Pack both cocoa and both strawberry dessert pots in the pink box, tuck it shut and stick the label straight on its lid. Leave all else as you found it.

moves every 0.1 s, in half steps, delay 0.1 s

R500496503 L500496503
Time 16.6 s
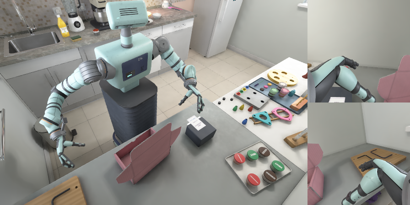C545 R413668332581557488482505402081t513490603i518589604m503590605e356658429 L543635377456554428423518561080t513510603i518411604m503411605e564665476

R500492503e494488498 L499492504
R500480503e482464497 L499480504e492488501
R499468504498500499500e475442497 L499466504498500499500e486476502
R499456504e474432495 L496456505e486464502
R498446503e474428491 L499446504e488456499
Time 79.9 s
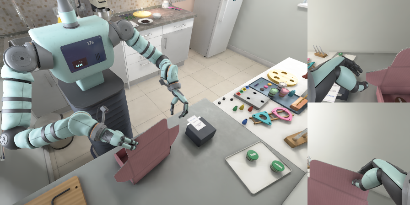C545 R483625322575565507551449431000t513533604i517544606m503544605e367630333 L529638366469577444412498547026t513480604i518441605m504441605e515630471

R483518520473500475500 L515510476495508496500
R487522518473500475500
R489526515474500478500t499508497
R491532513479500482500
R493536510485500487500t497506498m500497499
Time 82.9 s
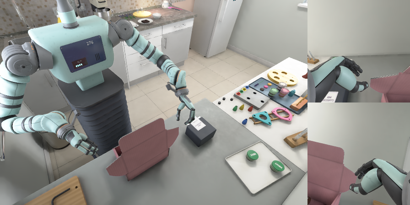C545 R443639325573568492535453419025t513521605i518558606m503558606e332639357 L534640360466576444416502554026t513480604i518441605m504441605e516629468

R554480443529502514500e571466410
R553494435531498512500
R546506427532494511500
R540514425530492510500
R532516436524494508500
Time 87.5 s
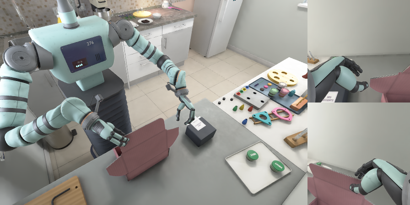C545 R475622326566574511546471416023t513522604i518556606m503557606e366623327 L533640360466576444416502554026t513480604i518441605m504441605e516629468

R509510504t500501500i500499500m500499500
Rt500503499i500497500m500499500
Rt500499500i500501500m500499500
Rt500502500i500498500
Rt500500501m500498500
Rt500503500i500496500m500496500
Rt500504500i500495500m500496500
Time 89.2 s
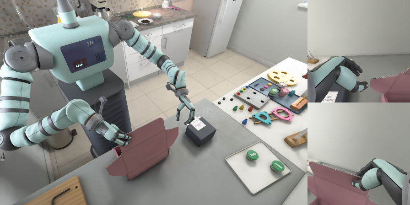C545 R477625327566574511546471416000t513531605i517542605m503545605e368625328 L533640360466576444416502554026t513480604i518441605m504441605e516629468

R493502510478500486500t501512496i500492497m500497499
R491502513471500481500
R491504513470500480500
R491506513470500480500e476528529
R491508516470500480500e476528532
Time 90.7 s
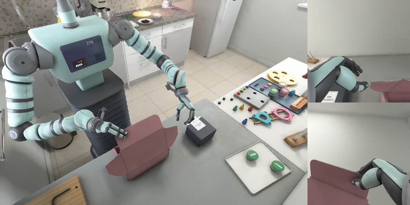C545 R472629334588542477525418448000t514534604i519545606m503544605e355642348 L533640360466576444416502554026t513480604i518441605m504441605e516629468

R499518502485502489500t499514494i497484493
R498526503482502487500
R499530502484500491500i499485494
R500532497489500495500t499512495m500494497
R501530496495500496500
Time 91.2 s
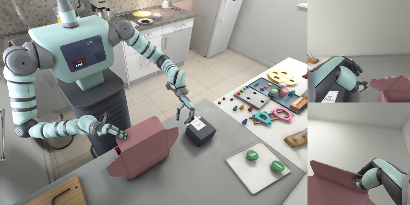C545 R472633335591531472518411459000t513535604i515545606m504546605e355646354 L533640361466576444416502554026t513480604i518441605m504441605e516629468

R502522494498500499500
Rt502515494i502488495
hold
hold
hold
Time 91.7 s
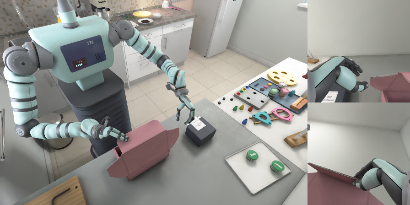C545 R472636335591529472517410461000t511532604i517542605m503547605e355647355 L533640361466576444416502554026t513480604i518441605m504441605e516629468

hold
Rt503516494i499490496m500491496
L491502506503502500500t500495500i500504500m500505500
L475512517507504500500
L457528521513508499500i500504500m500505500
L440540521516516499500t499500500i499500500m499500500
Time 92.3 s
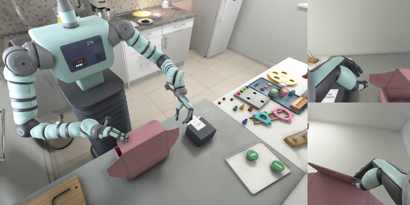C545 R472636335591529472517410461000t511532604i518542605m503547606e355647355 L531642362466577447416501555020t513477604i518444605m504445605e515629469

L425546514517524500500t500496499i500503499m500501499
L415544507517528500500t500499500i500502500m500501500
L414540502514528501500t500499500i500501500m500501500
L423538500510526500500t500496499i500502500m500502500
L440540501507520500500t500499500i500501500m500501500
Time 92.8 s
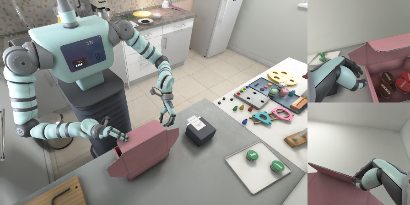C545 R472636335591529472517410461000t512532604i518542605m503547606e355647355 L510655367457584467430492571015t513474604i518447605m503447605e513632470

Rt504516494m501491496 L464542501504512501500t500498500
L484538501t500501501
L496530499t500498500i500501500m500501500
Rm500490495 L498524499t500501500i500500501m500500501
L500520500t500501500
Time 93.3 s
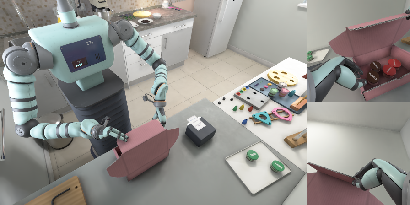C545 R472636335591529472517410461000t512532604i518542606m504547606e355647355 L501666367454585474438489577012t513472604i518448605m503448605e509636470

R498508503t502508498i499495498m500495498 L500512500m500499500
R492520511503500502500t501500500i500501500m501500500 L500504500
R493526510505500504500t501499500m501500500 Li500500499
R499526502506500505500t501499499i500501500m500500499
R505526496t501500500i500499500m500497499
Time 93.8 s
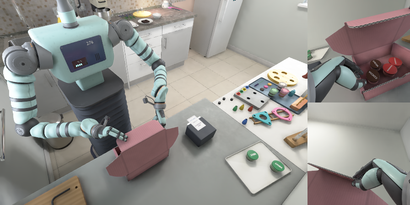C545 R471639337591530472517410460006t512530605i518545606m504552607e354647357 L501669367454585474438490577012t513473604i518448606m504449604e508636470

R508526493506498505500t501500499m500495498
R508522493508498506500t501495499i500506499m500497497
R509522492509500504500t502489499i500514499m500501497 Lm500498501
R510520490511500505500t502488499i500519498m499500496
R510514490510500507500t502490500i500510499
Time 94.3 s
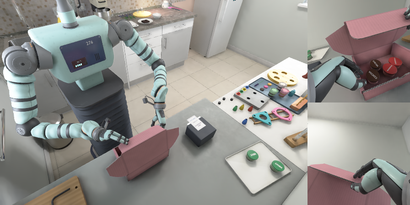C545 R472645335590534474520413455027t512520604i518555606m504564606e355648358 L501669367454585474438490577012t513473604i518448605m504448604e508637470

R506508492508500506500t500498500i500502499m499495497 Lm499498502
Rt500503500i500498500m499494498
Rt500505500m499493499
Lm499497502
Rm499493500
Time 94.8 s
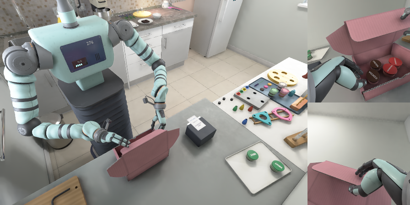C545 R473647334589538475522415452032t513517604i518560605m504564604e355648358 L501669367454585474438490577012t513473604i518448605m503449605e508636470

Lm500496502
Rm500495500
hold
hold
R494488505512500507500t499499500m500499500e490498500 Lm499495502
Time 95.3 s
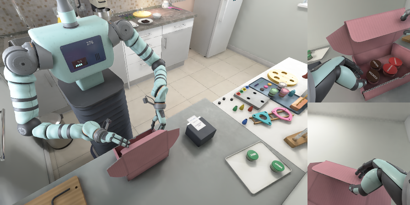C545 R472647334589538475522415452029t513519604i518560605m503560604e355648358 L501669367454585474438490577012t513473604i518448605m504449605e508636470

R487470515524500515500m500499501
R487458515529498519500
R492452511531498518500
R491446506530500520500 Lm500494502
R484444501532500521500m500501500 L500498500
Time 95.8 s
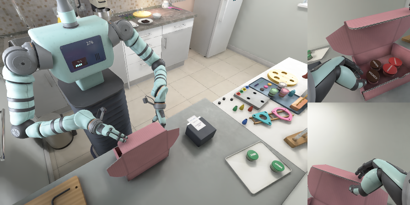C545 R469638337583555486534433434029t512518604i518560605m503559605e353645353 L501668367454585474438490577012t513473604i518448605m503449605e508636471

R462442492532498521500e488456442 L500484500
R437444484529498519500t500502500i500499500m500499500e463446443 L502466501t500504500i500497500m499491502
R438466479521500513500e454454464 L509456504t500507500i500494500m500494499
R454490471512504507500t501506499i500496499m500497499e460468480 L521452508498498499500m500498498
R482512454514510508500t500500501i499500500m500499500 L545446506493492500500
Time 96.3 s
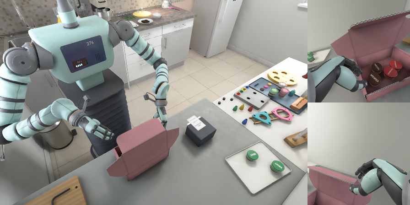C545 R456626332572569501542457420025t513520604i518558605m503558605e345632339 L504660367455585474437490577024t513479604i518443605m503440605e512633471

R505530439520514510500t500503500i500498500m500499500 L565442503487486501500m500501500
R514532433523516512500t500498501i500501501m500501501 L578442498484484501500
R507530436526518512500t500499500m500501500 L580444492483484500500
R485524439527516510500 L575442486484486498500
R466518445526514509500 L564446480486490499500
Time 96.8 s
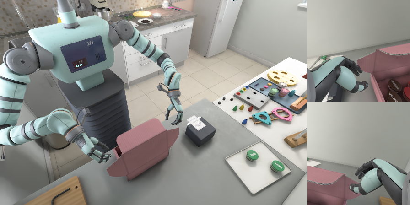C545 R457635316566575508534479408026t513520605i518559605m503558605e349630335 L523646366458581458428499569026t513480604i518442605m503441605e516628473

R470522453522510504500e479476487 L540466470487492501500
R484528464516504502500 L517486463487496501500
R494518481509502502500 L506494475
R498504496
L500498503498498499500
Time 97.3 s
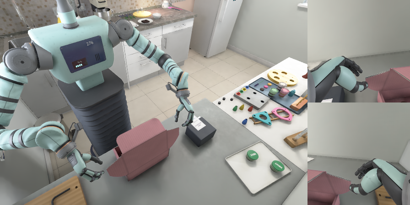C545 R452641307564575516529495404026t513520604i518559606m503559605e345625332 L531640358460576449425505566026t513480604i518442605m503441605e518626467

hold
L498498503
hold
hold
R500498500
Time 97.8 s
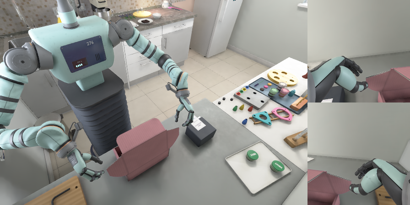C545 R452640307564575515529495404026t513520604i518559606m503559605e345625332 L531640358461576448424506565026t513480604i518442605m503441605e517627467

R502498501
hold
hold
hold
R510510507 L492510494499502502500
R522524511 L485524484
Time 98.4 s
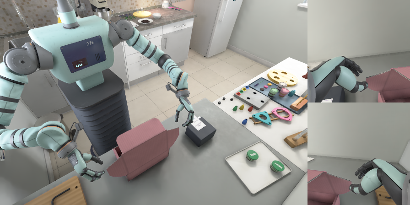C545 R453641307564575515529495404026t513520604i518559606m503559605e345625332 L531641358461576448424506565026t513480604i518442605m503441605e517627467

R526530509 L484530478
R528532509t500503500i500496500m500497500 L482532477t500498500i500501500m500503500
R527530507i500498500m500499500 L481530479t500496500i500504500m500505500
R521526508t500507499i500495499m500498500 L483526483
R512514507t500501500i500499500 L489514492t500498500i500501500m500501500
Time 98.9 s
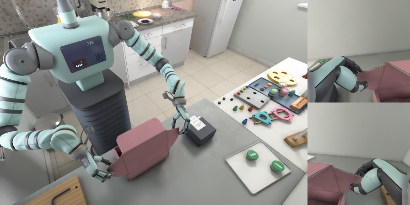C545 R460649309564575516529495405022t513522604i518556606m503557605e352631335 L527649352460575448425505566022t513478604i518443605m503443605e513631462

Rt500503499i500496499m500498499 Lt500494499i500502499m500502499
Rt500500501i500499500m500498500 Lt500501500i500499500m500501500
Rt500501500i500499500m500499500 Lt500497499i500502500m500502499
Rt500505499i500497499m500498500 Lt500501501i500499501m500502500
Rt500503500i500496500m500496500 Lt500497501i500503501m500505501
Rt500503500m500496500 Li500504501m500504501
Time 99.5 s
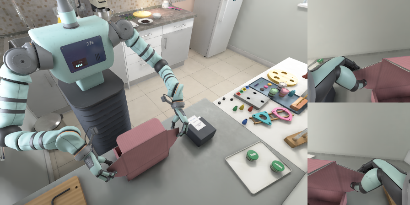C545 R462651309564575515529495404015t513526604i518553605m503555605e354632336 L526651351460575448425505566015t513474604i518446605m503447605e512632461

Rt500502501i500498501m500496501 Lt500495500i500506500m500505500
Rt500503500i500496500m500495500 Lt500494500i500507500m500506500
Rt500504500i500495500m500495500 Lt500495500i500507500m500506500
Rt500504500i500495500m500494500 Li500507499m500501499
Rt500499500i500495500m500499500 Lt500495498i500503498m500503498
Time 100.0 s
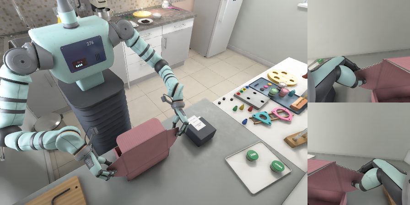C545 R462651309564575515529495404004t513531604i518547605m503548606e354632336 L526651351460575448425505566003t513469605i518453606m503454607e512632461

Rt500503499i500499499m500498499 Lt501491496i500504497m501504497
Rt501508497i499497498m500497498 Lt501488495i499505497m501506497
Rt501513496i499495497m500496498
R498498503500502500500 L498496503500498500500
R494498508501512498500t501511496i500494498m501495498 L494498508499486502500
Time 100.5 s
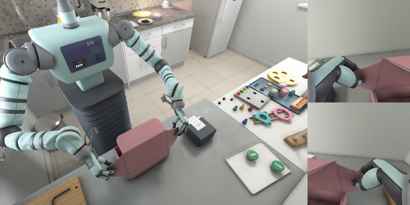C545 R462651309564575515529495404000t513533604i517543604m503547606e354633337 L526651351460575448425505566000t512467604i517457604m504454606e512633461

R493498512502524494500 L491498513496474505500
R492500514502532494500 L488498513495470506500
R494500515502532494500m500494497 L487498511495470504500
R497498515502532494500 L488500509495468504500
R498498516502532494500e530534547 L486500509495468504500
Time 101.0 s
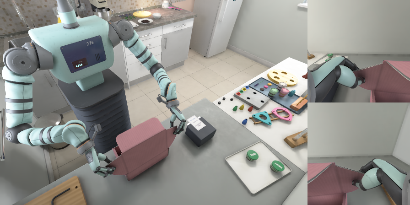C545 R460652312569572502508496400000t512533604i518543605m504547606e357641346 L524652353469572438412504548000t511467604i517457604m504453606e504640462

R499500519500532493500e532530548 L482498507495468504500t504490496m500508496
R500500520500532493500 L481498506494468505500
R502500524502530491500 L478500506492470504500
R504500525499530492500t504509497m500491496 L475500507493470502500
R505500526499530492500 L472498504492470501500e445520484
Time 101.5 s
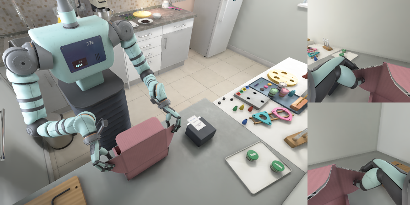C545 R460652315571568482477498403000t511534603i518543605m503548606e365650360 L521652355487568427402502519000t511466603i517457604m503452606e487649460

R510500527497528490500 L469498502492472501500e463512490
R514498528496522492500 L468500499492478501500e474506491
R514498528499518494500 L468498496494482501500e471506489
R517500527500512497500t503509497i499492497m501496498 L468500494496488499500
R520502527497506498500 L468500494496494499500t502491497i500507497m500505498
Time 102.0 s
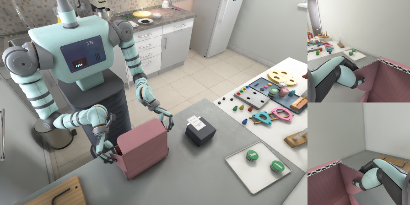C545 R462652321569562463454498411000t513534604i518545605m503545605e375654373 L515652356505562422400502494000t513466603i517455605m503455605e476653457

R515504526497502498500 L468502496496498499500
R511508525495498496500e496500502 L471506499495502496500i500508497m500502499
R504514525492498494500t500510496i499491496m500499500e484502498 L475512507492502494500i500507498m500501500
R497520525490498493500 L477518511489502495500
R495524524490494493500 L482522514489504495500
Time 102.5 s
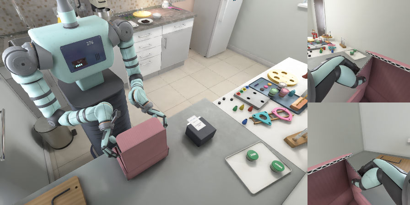C545 R464654327569558457450495413000t515533604i518548606m504544604e376654377 L508654356510558419401504491000t515467604i518453605m503457604e471654459

R493526520490492493500t498508497 L485526514490506493500
R491528516490494493500 L488528513490506493500
R492532514490496493500 L492530511490504493500t499491497
R495532511489496495500 L493530510489502495500
R494528508491498496500 L495526506491504496500
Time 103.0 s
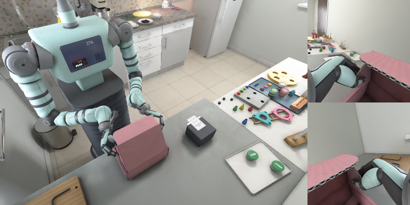C545 R461660332574548453451489413000t515534603i518548606m503545605e368655377 L506660361513548413401511491000t515467604i518453606m503456605e469655469

R499518504497498498500 L497518500495504496500e508498513
Le509498504
hold
L498502496
R501498498500500500500 Lt498491497i499509496
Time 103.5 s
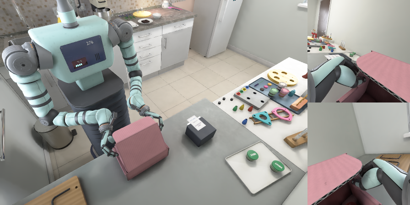C545 R460664333575543450451487414000t515534604i518548606m503545605e366655378 L505664362514543411401513491000t514467604i518453606m503456605e469655472

Rt497508497
Ri499488495
Ri499490496
R500498500500500500500
hold
Ri500489496
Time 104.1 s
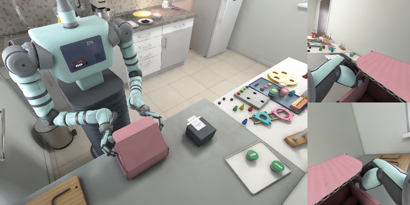C545 R460663333575543449450486415000t514533604i517547606m503544605e366655378 L505664362514543411401513491000t514467604i518453605m503456605e469655472

hold
Ri500490496m500499499
Rt499504499i500495499 Lt497493498i499508498m501501500
Rt499500500i499500500m500501500 Lt497495498i499507498m501500500
Rt500499500i499501500 Lt497496499i499506498
Rt500499499i499501499m500502500 Lt497497499i500506498
Rt500498499i500502499m500503500 Lm500499500
Rt500497500i500503500m500504500 Li500505498
Rt499491501i500509500m500510501 L498502496t498497499
Rt499493501i500507500 Lm500501499
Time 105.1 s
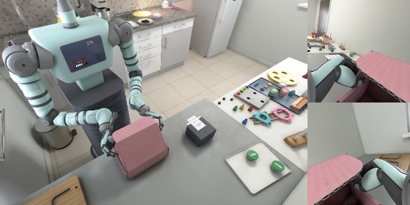C545 R460663333575543450450486414007t514530603i517550605m503548605e366655378 L505664362514543411401513491002t513468604i518453606m504455605e469655472

Rt499495501 Lt498498499
Rt500497500i501501500 Lm500501500
Li499504499
Rt500499500
R492498511502498501500
R483496530502496501500
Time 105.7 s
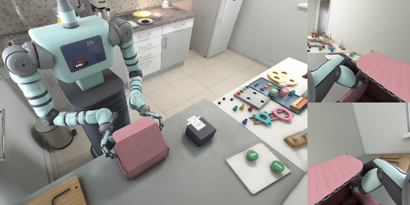C545 R460663333575543450450486414022t513522604i518557605m503556606e366655378 L505664362514543411401513491002t512469604i518453606m504456605e469655472

R467494538
R450488538 Lt499497500
R433482520502498501500t500494500i500505500m500506500e434496536
R422480492503496502500t500489500i500511500m500512500e422490539
R438476477505488506500t500484500i500515500m500516500e433486517
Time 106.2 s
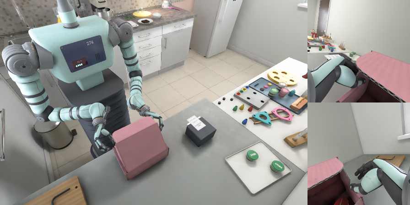C545 R449661341576545452453487413025t513521605i518558606m503558606e354655386 L505664362514543411401513491002t512469605i517453606m504456605e469655472

R472470477510480510500t500482500i500517500m500517500
R500470480513476512500t500486500i500513500m500513500
R512470484514472515500
R515472486514472515500
R517472487514472515500e510492443
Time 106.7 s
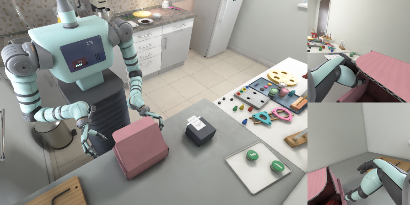C545 R442654336578556473472493404068t512499605i518579606m503579606e344652381 L505664362514543411401513491002t512469605i517452606m504455605e469655472

R518472489514472515500e515490439
R520474490515472513500e521490444
R523476489517472515500e527490443
R523474489515472516500e533486442
R522474491514472515500e533484442
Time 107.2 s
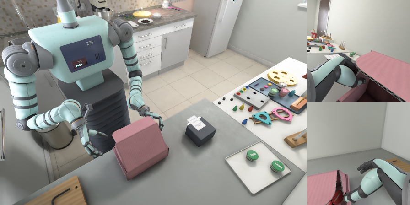C545 R447648334572569502499504400070t512498605i518580606m503580606e349650365 L505664362514543411401513491002t512469605i517452606m504455605e469655472

R523476492515472513500e534480440
R524476491517472515500
R526474492515472513500e534464433
R525476493515472513500e529456430
R525476493517472515500
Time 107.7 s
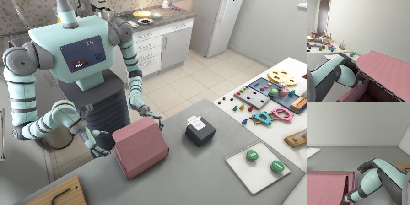C545 R453642333558576530524519405070t512498605i518580606m503580606e359643348 L505664362514543411401513491002t512469605i517452606m504455605e469655472

R533480499513472512500 Lt500497499m500501499
R543486509510474510500
R540496517507476508500
R528502516502480507500
R516502509502488504500
